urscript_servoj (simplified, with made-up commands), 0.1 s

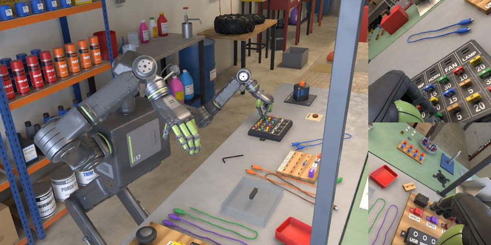R joints 136 38 -84 97 -81 101 -120, 420 -143 1185, 0 0 -100, 100 0 0, 96, tips 15 -12 123, 21 106 124, 4 106 125, -13 107 122, -28 104 102. L joints -23 56 78 99 66 -101 -15, 243 649 911, 3 1 -100, -96 -27 -3, 0, tips 15 -36 125, 17 -51 125, 7 -45 62, -10 -42 56, -22 -42 51. Torso joints 290. Base. Camera 1031 -796 1676, -61 67 -44, 76 65 -5
right: servoj([2.3742, 0.6590, -1.4678, 1.6862, -1.4217, 1.7543, -2.0935])
right: rq_move(0)
right: set_thumb([0.015, -0.012, 0.123])
right: set_index([0.021, 0.106, 0.124])
right: set_middle([0.004, 0.106, 0.125])
right: set_ring([-0.013, 0.107, 0.122])
right: set_little([-0.028, 0.104, 0.102])
left: servoj([-0.3985, 0.9712, 1.3631, 1.7287, 1.1597, -1.7587, -0.2702])
left: rq_move(255)
left: set_thumb([0.015, -0.036, 0.125])
left: set_index([0.017, -0.051, 0.125])
left: set_middle([0.007, -0.045, 0.062])
left: set_ring([-0.010, -0.042, 0.056])
left: set_little([-0.022, -0.042, 0.051])
set_torso([0.290])
set_base([0.000, 0.000, 0.0000])

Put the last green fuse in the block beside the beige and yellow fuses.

right: servoj([2.3745, 0.6575, -1.4679, 1.6853, -1.4217, 1.7545, -2.0933])
left: servoj([-0.3998, 0.9655, 1.3635, 1.7292, 1.1584, -1.7583, -0.2748])
left: set_thumb([0.017, -0.051, 0.120])
left: set_index([0.018, -0.044, 0.122])
left: set_ring([-0.010, -0.043, 0.056])
left: set_little([-0.022, -0.042, 0.050])
set_base([0.000, 0.000, 0.0005])
